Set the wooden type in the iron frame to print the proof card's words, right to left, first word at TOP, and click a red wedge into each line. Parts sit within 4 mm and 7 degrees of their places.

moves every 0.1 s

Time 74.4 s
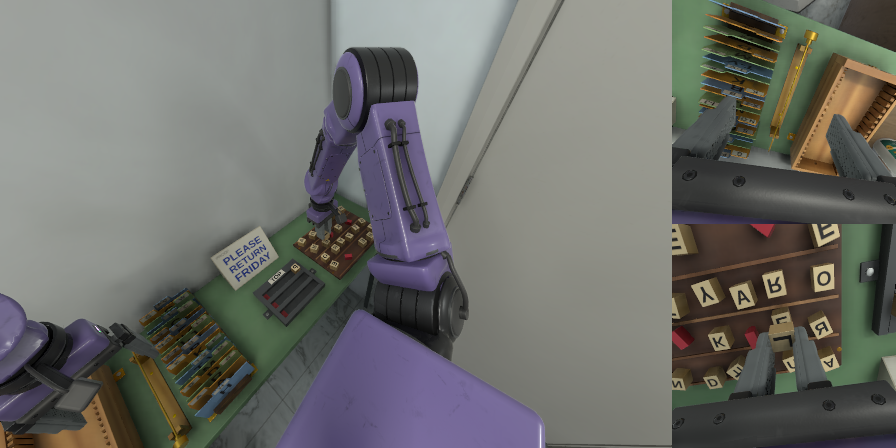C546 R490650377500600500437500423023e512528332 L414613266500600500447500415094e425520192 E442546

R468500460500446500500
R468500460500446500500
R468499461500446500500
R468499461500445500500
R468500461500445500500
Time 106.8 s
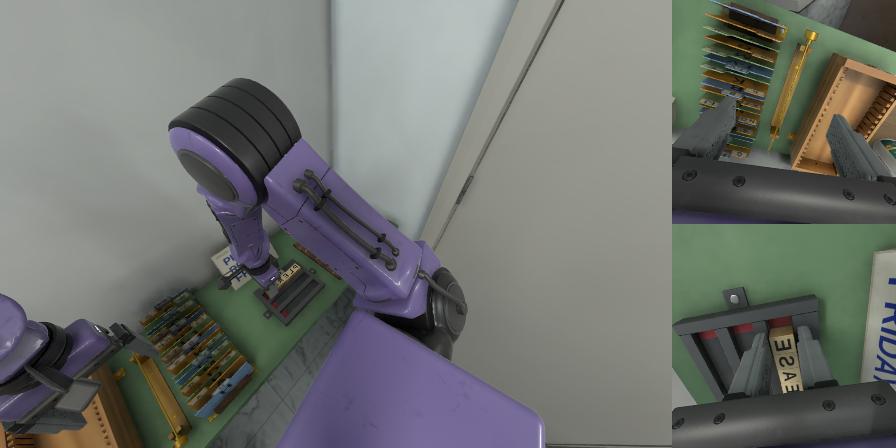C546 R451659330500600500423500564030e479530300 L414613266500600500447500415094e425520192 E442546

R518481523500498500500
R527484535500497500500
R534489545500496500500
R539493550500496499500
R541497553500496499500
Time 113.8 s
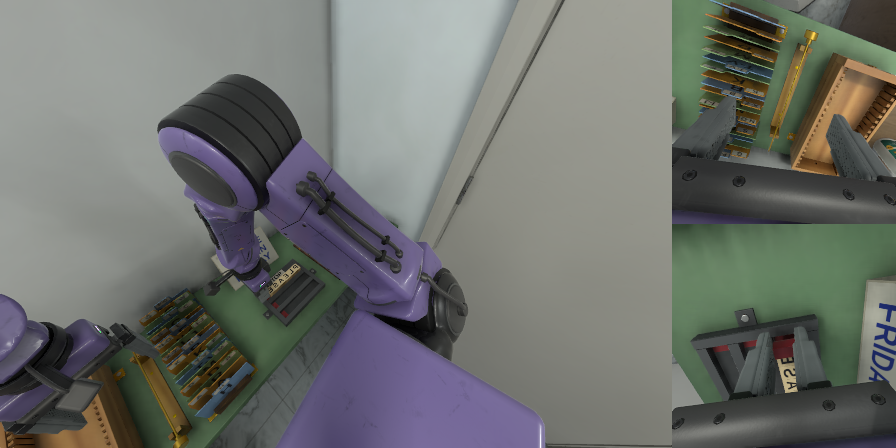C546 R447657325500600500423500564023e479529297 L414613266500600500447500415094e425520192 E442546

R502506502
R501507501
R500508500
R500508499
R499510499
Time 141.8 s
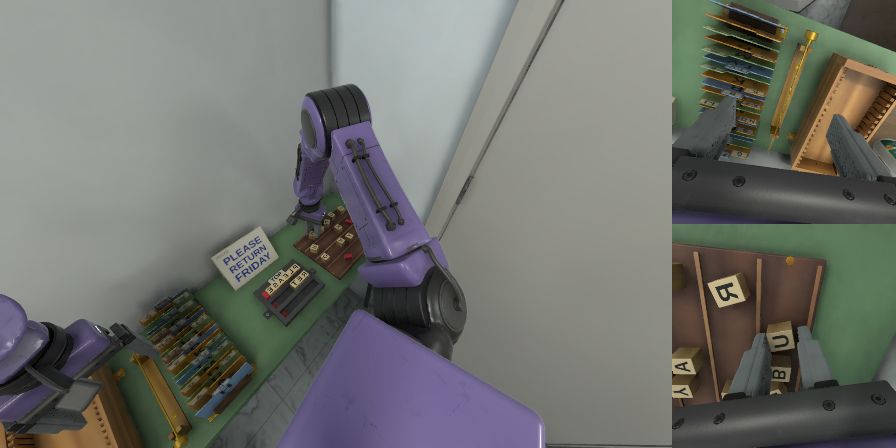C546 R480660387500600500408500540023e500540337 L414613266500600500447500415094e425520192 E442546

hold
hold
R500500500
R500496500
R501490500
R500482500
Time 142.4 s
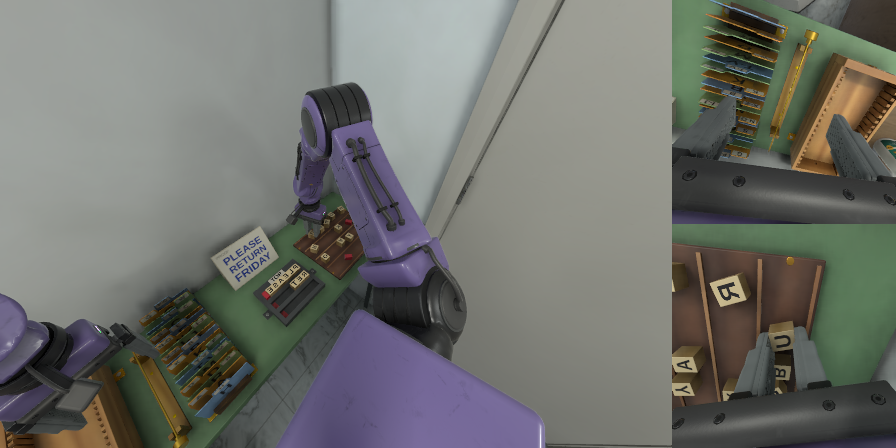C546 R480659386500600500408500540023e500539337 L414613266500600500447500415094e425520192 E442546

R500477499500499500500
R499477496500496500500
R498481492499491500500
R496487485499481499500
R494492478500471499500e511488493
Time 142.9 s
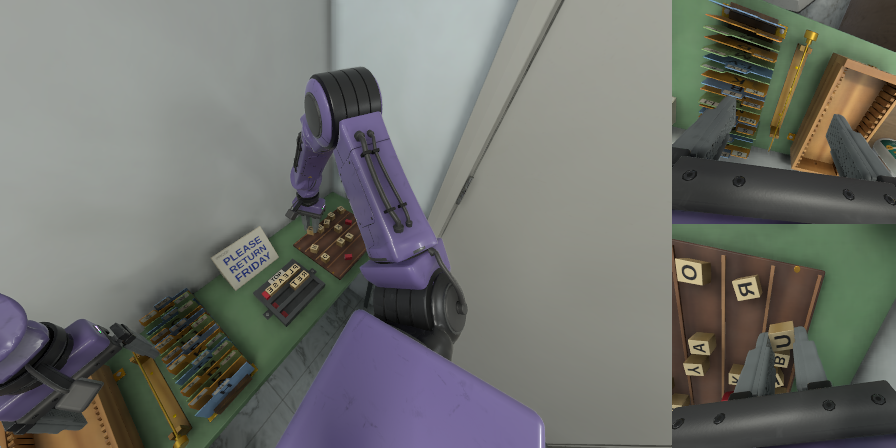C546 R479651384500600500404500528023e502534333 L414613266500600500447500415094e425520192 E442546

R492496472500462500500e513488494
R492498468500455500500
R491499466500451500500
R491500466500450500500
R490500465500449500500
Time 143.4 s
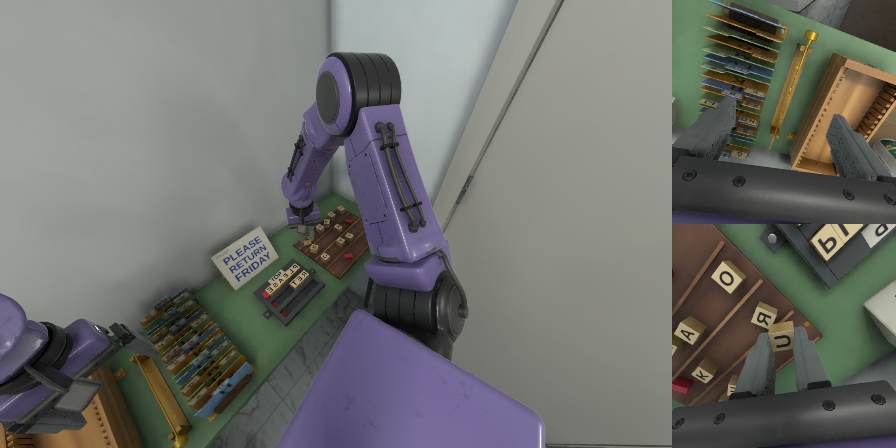C546 R475650371500600500406500465023e507529331 L414613266500600500447500415094e425520192 E442546

R490500465500449500500
R491500465500449500500
R491500465500449500500
R491500465500450500500
R491500465500450500500e510498502
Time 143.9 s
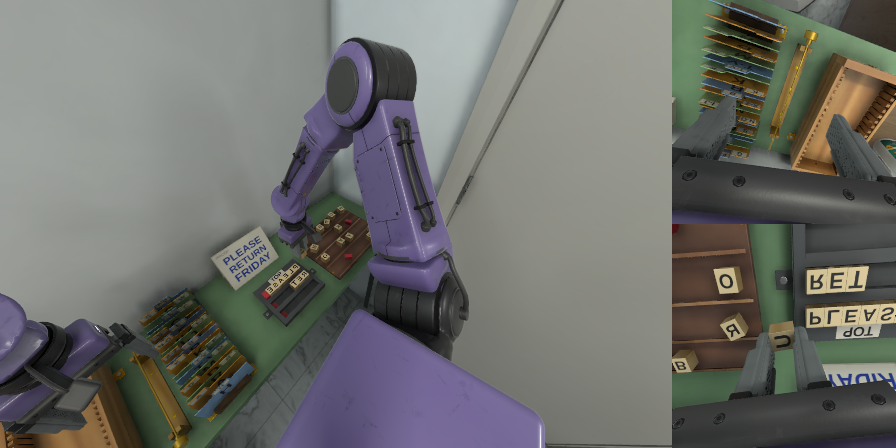C546 R472651357500600501452501412023e511526329 L414613266500600500447500415094e425520192 E442546

R491500465500450500500
R490499466500449500500
R490500466500449500500
R490500466500449500500
R491500465499449500500
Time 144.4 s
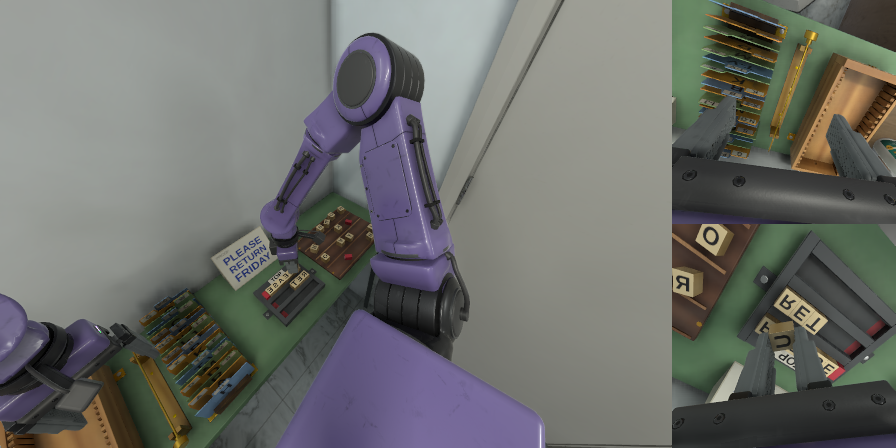C546 R468651343500600501521501402023e513526330 L414613266500600500447500415094e425520192 E442546

R491500465499450500500
R491503467500454500500e500506506
R492506469500459500500
R493508476500468500500
R495507482500478500500
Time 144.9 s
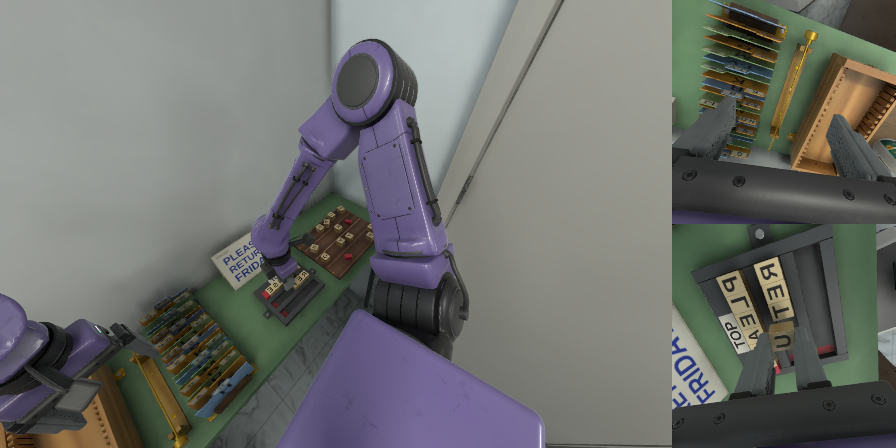C546 R464652331500600500572500430023e513528332 L414613266500600500447500415094e425520192 E442546

R497504490500488500500
hold
R500500498500498500500
hold
R500500500
hold
R500503500
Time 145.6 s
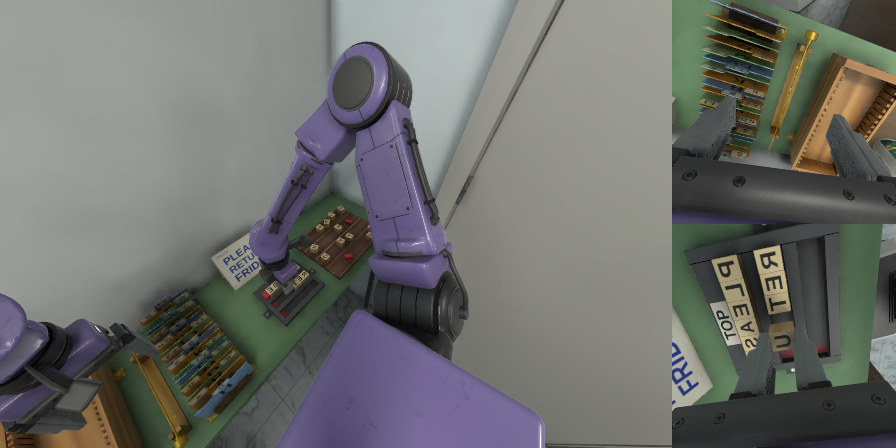C546 R464653329500600500577500436023e511529332 L414613266500600500447500415094e425520192 E442546

R500508500
R500512500
R500515500
R501515501
R501514502
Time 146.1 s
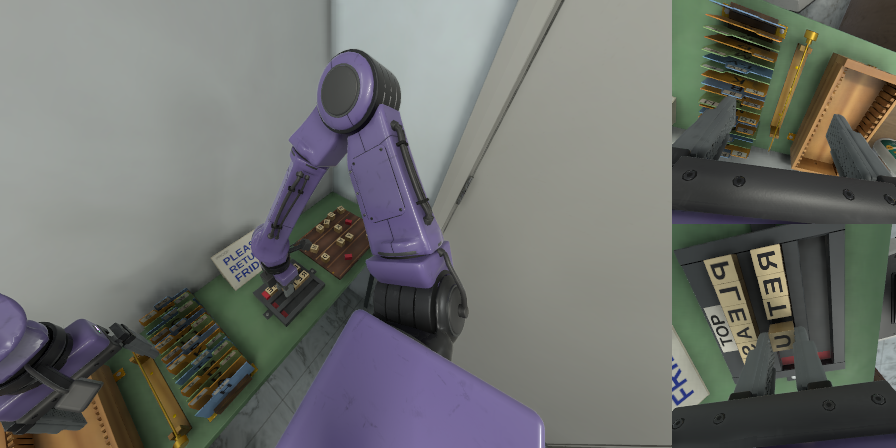C546 R464658329500600500577500436023e507531333 L414613266500600500447500415094e425520192 E442546

R502511503
R503508503
R503505504
hold
R501501502500500500510
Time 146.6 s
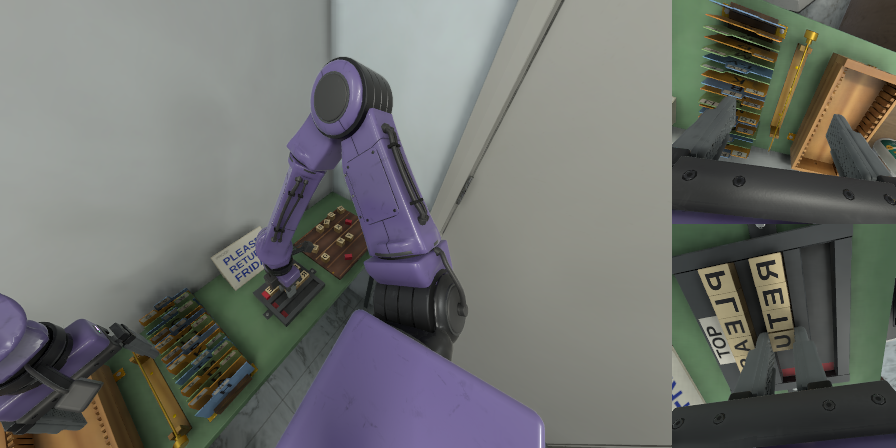C546 R465661330500600500577500436023e506532333 L414613266500600500447500415094e425520192 E442546

R501501501500500500507
hold
hold
R500497499
R500493499
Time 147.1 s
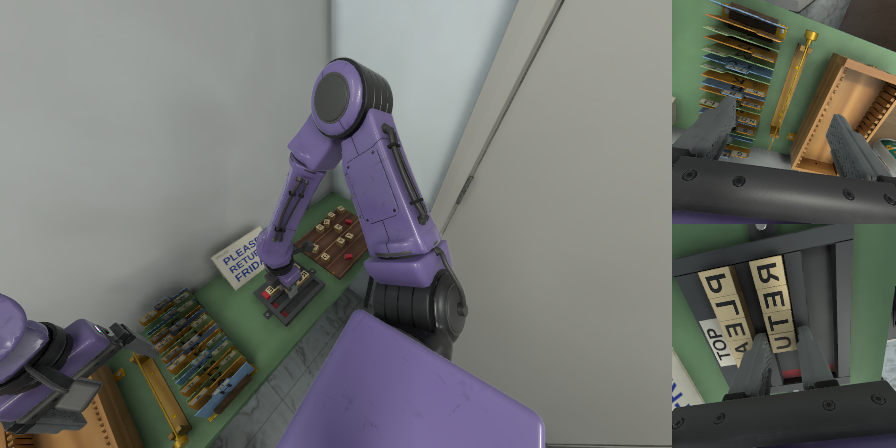C546 R465661331500600500577500436030e506532334 L414613266500600500447500415094e425520192 E442546

R501487502500499500500
R503483508500498500500
R508481519500495500500
R513482532500492500500
R518487544500489500500e549509519
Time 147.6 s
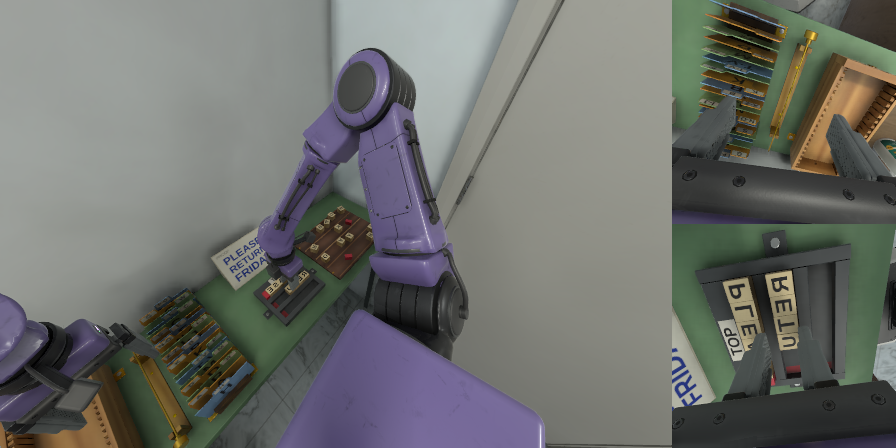C546 R466655334500600500579500438030e515531336 L414613266500600500447500415094e425520192 E442546

R522492552500487500500e550515520
R524496556500487500500e547519519
R525498557500486500500e543521517
R524500556501487499500e537522515
R523503555501487499500e531523513
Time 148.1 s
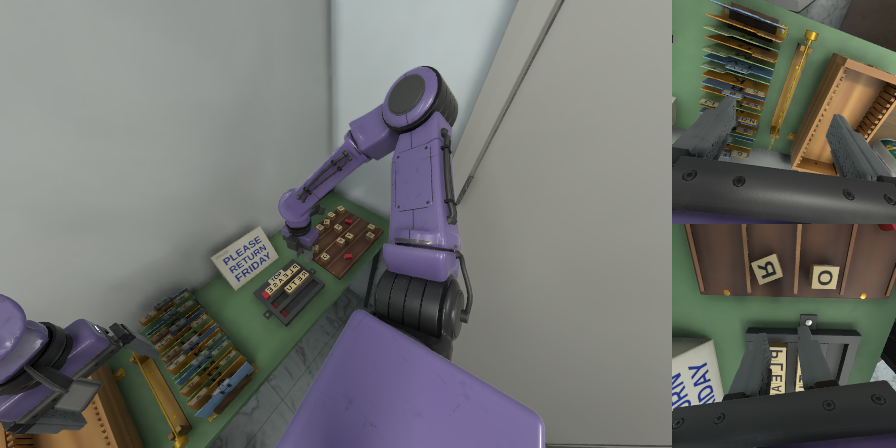C546 R476652357499600499589500455030e534538343 L414613266500600500447500415094e425520192 E442546

R520505547501488500500
R516506536501490500500
R510505523
R505502512
hold
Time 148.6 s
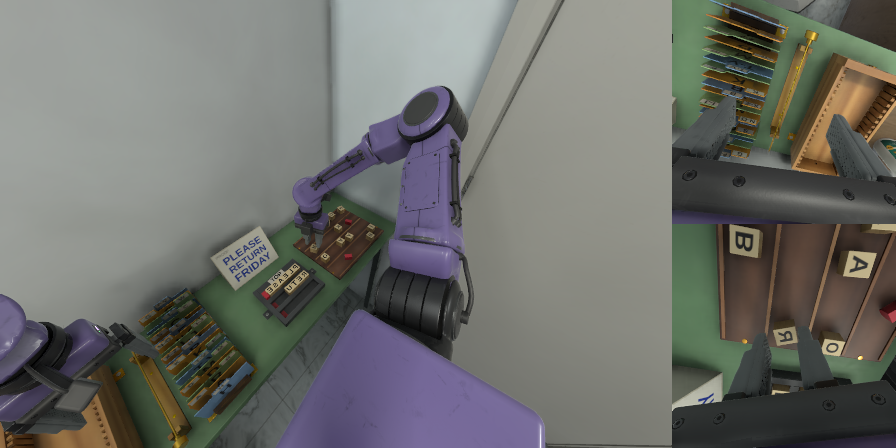C546 R482654370499600500594500466030e541545346 L414613266500600500447500415094e425520192 E442546

hold
R500500500
hold
R500501499
R500505499
R500510498
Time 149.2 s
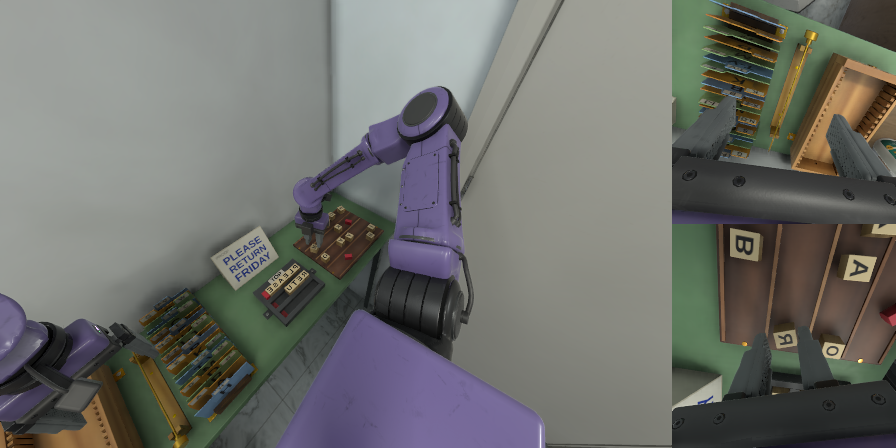C546 R482655371500600500594500466030e541545346 L414613266500600500447500415094e425520192 E442546

R500514498
R500514499
R500512500500499500500
R500508500
R500505500
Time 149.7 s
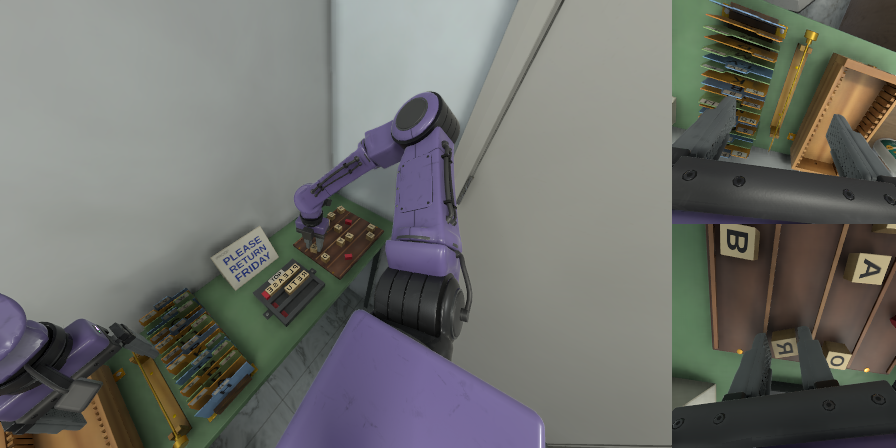C546 R482660371500600500594500467030e539547348 L414613266500600500447500415094e425520192 E442546

R500502500500500500483
R500501500
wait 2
R500499500
R500495500
R501490500
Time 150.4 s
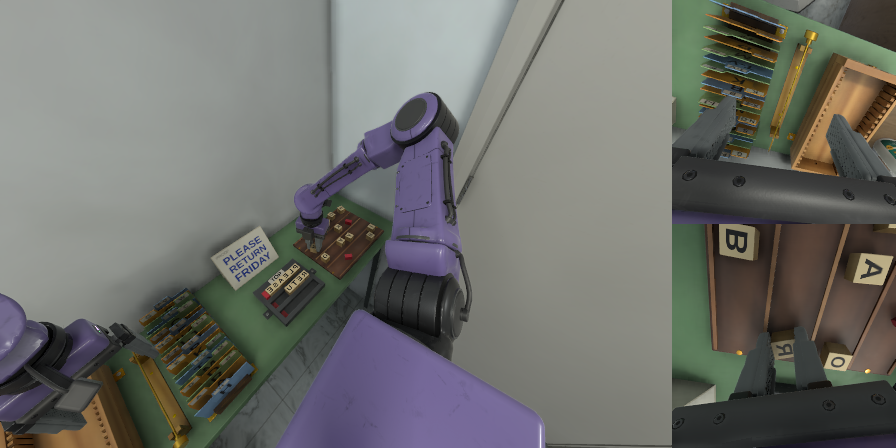C546 R482660371500600500594500467023e539547348 L414613266500600500447500415094e425520192 E442546

R501482500
R500478499500501500500
R499477497500504500500e506490493
R498481494499509499500
R495487490499519500500
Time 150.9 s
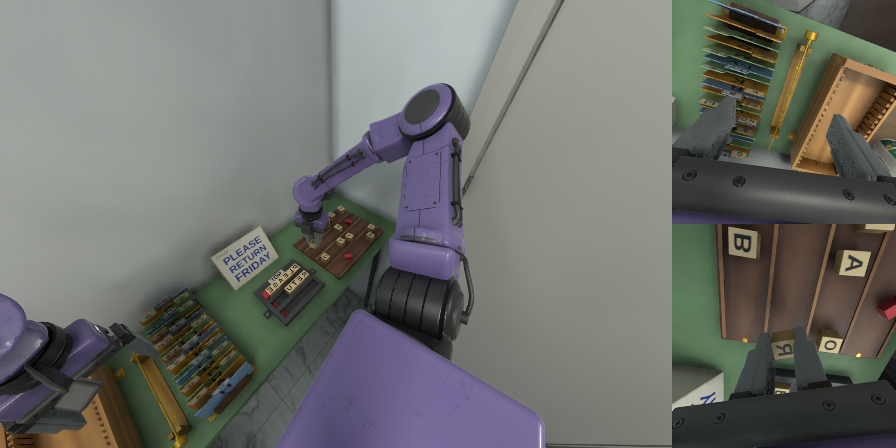C546 R482653370500600500594500465023e541543345 L414613266500600500447500415094e425520192 E442546

R493492486500529500500
R491496481500539500500
R490498478500546500500
R489500477499550500500e467478484
R489500477499551500500e466479483
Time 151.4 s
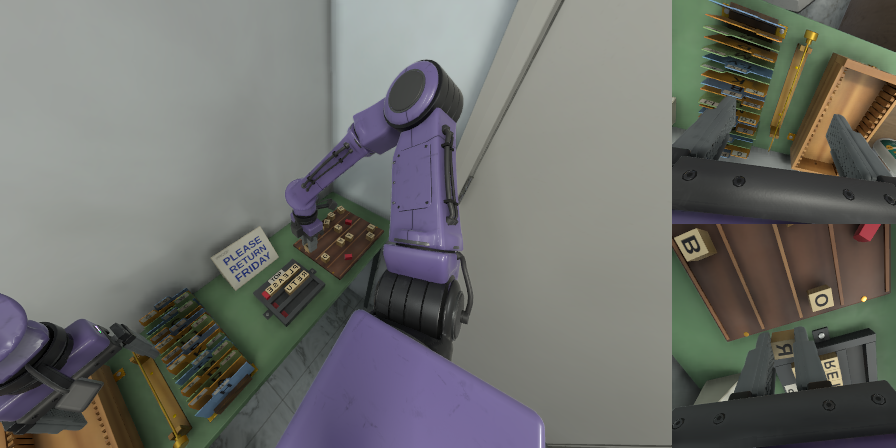C546 R479650363500600500562500422023e531534340 L414613266500600500447500415094e425520192 E442546

R489500477499552500500e466481481
R489500477500552500500e465481479
R490500477500552500500e465483477
R490500477500552500500
R489500478500552500500
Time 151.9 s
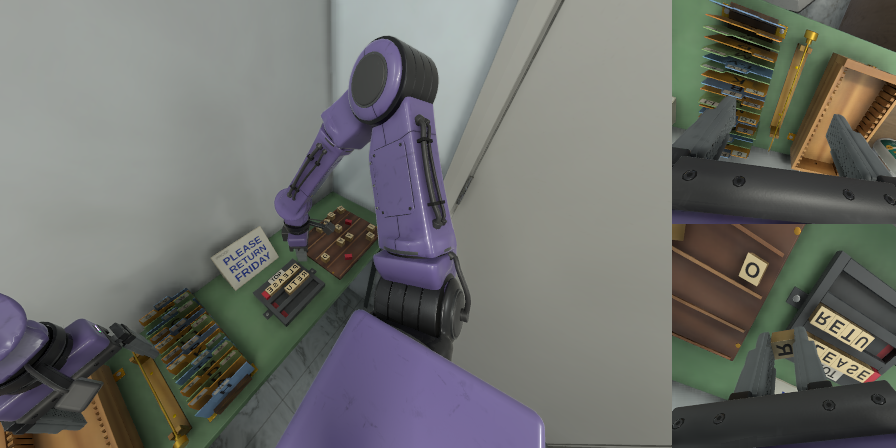C546 R474650354500600500495500400023e517526331 L414613266500600500447500415094e425520192 E442546

R489500478500552500500
R489500477500552501500
R489500477500552501500
R489500477500552501500
R490500477499552500500
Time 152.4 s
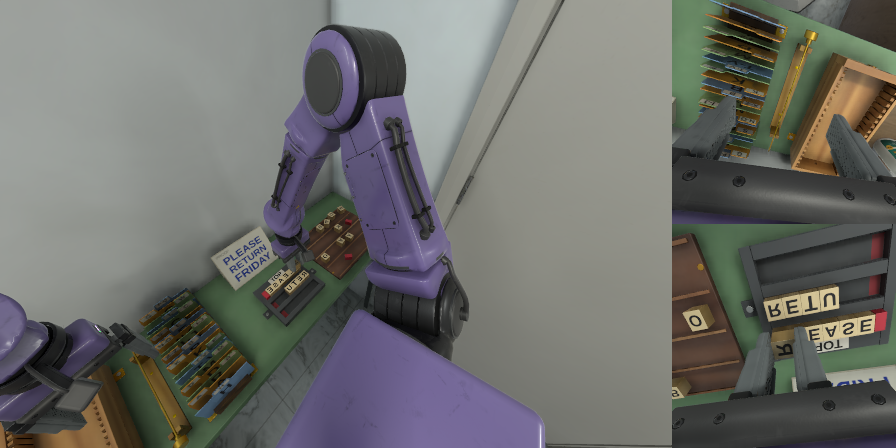C546 R470650345500600501429500429023e504522320 L414613266500600500447500415094e425520192 E442546

R490500477499552500500
R490500477499551500500
R489500477500551500500
R489500477500552500500
R489500478500552500500
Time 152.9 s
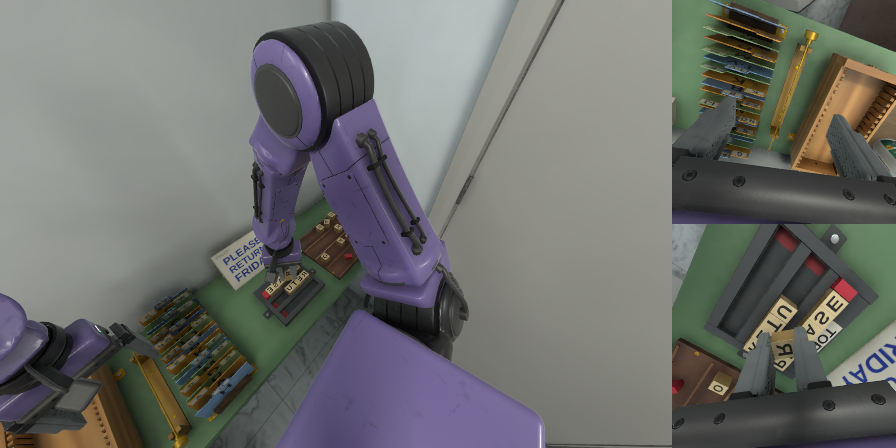C546 R466650336500600500400501494023e494521308 L414613266500600500447500415094e425520192 E442546

R489501478500551501500
R490503478500548501500
R491506480500543501500
R493507484500533500500
R495507489500523500500
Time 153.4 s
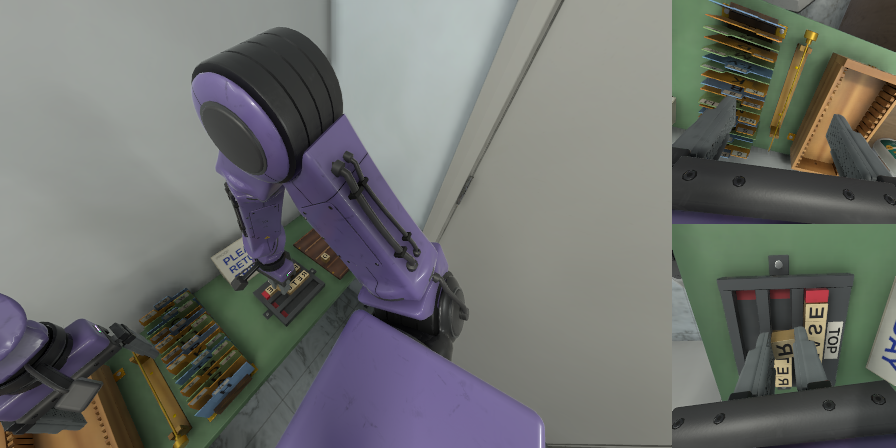C546 R462652328500600500414500551023e487522297 L414613266500600500447500415094e425520192 E442546

R497505494
hold
hold
hold
R500504500
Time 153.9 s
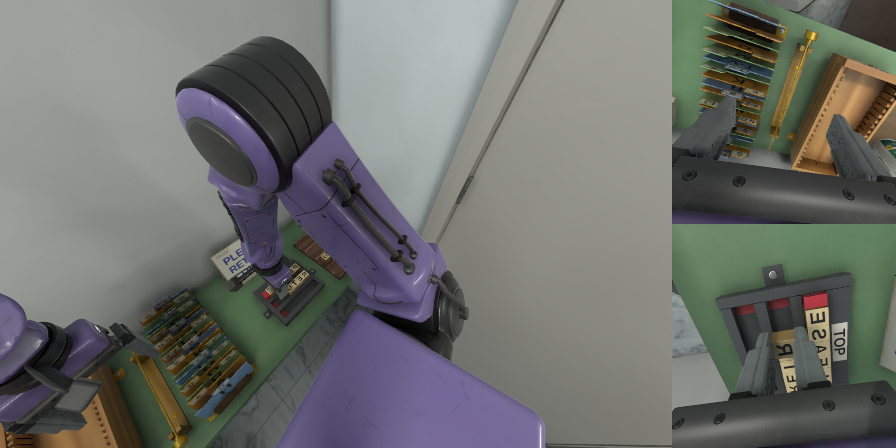C546 R461653326500600500423500564023e485523296 L414613266500600500447500415094e425520192 E442546

R501509500499501500500
R501514500
R501515501
R501515501500500500500
R502513502
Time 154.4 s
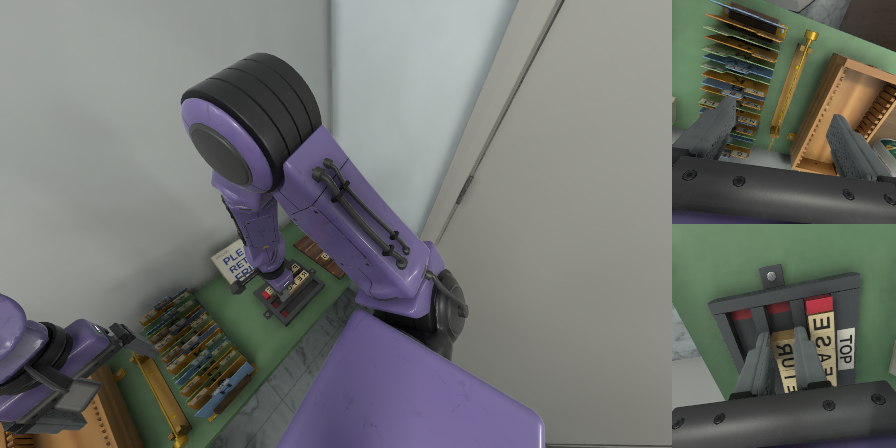C546 R461658326500600499423500564023e483526299 L414613266500600500447500415094e425520192 E442546

R503509503
R503506504
R502504504
R501502502500500500510
R500501501500500500507
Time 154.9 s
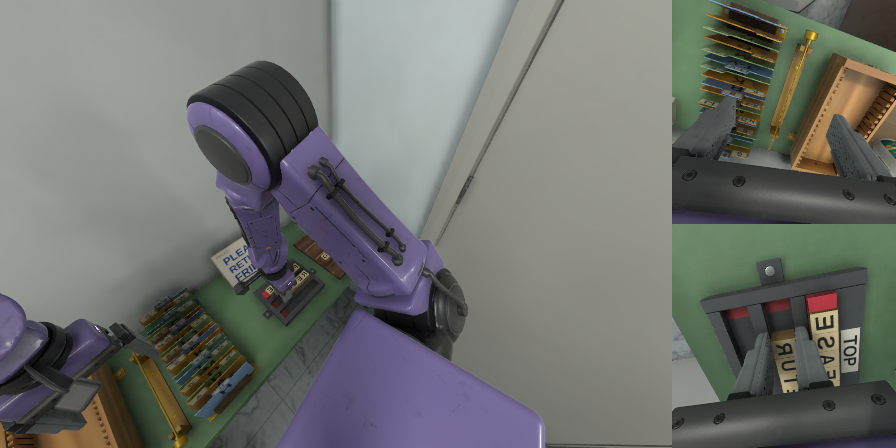C546 R462661327500600500423500564033e482528302 L414613266500600500447500415094e425520192 E442546

hold
hold
R501499500
R501495500
R501491501
R502485506
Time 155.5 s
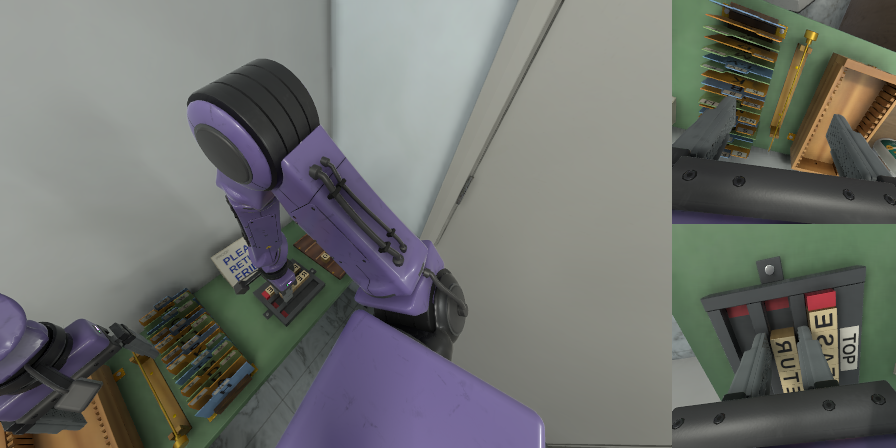C546 R462660327500600499423501564030e483527302 L414613266500600500447500415094e425520192 E442546

R506481513500501500500
R512481526500503500500
R518484539500504500500
R524490550500505500500
R527494557500505500500
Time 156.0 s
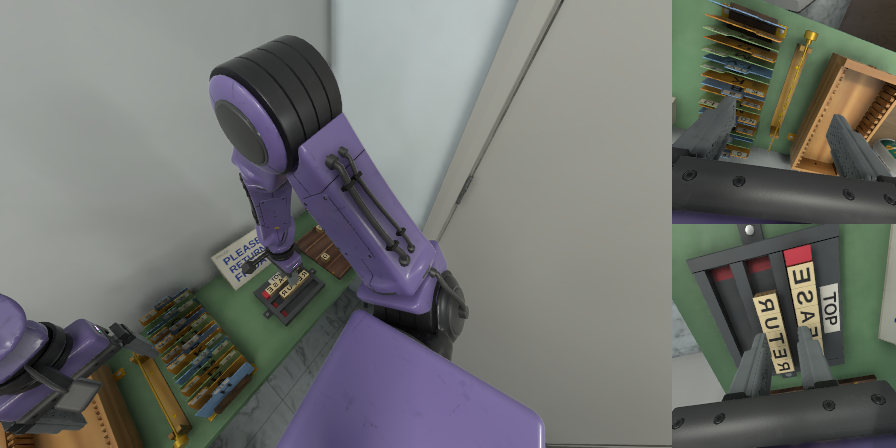C546 R466653336500600499425500566030e488524305 L414613266500600500447500415094e425520193 E442546

R528497560501505500500
R529499561501505500500
R529500561501505500500
R529500561500505499500
R529500562500505499500
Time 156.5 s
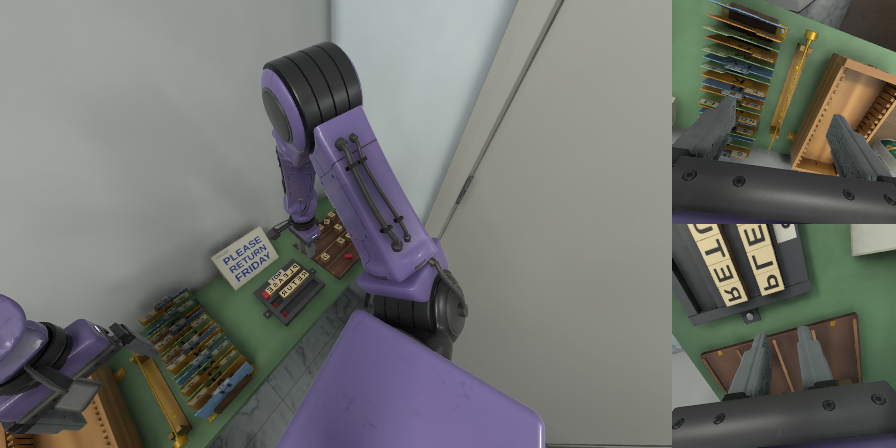C546 R478652362499600499431500572030e494527319 L414613266500600500447500415094e425520192 E442546

R529500562501505499500
R529500562501505500500
R528500561501505500500
R529500561501505500500
R529500561501505500500
